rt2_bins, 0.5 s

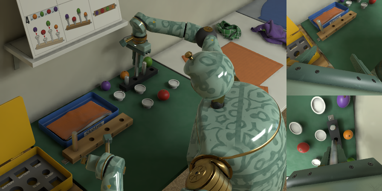R 513 -540 117, -1 -1 -100, 88 -47 0, 19. L 469 121 134, 34 -65 -68, -94 -22 -26, 110. Base. Camera 172 1055 1172, 15 -78 -60, -97 -24 7

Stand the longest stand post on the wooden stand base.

0 99 175 148 128 128 128 255 128 128 128 128 128 128 0 128 128 128
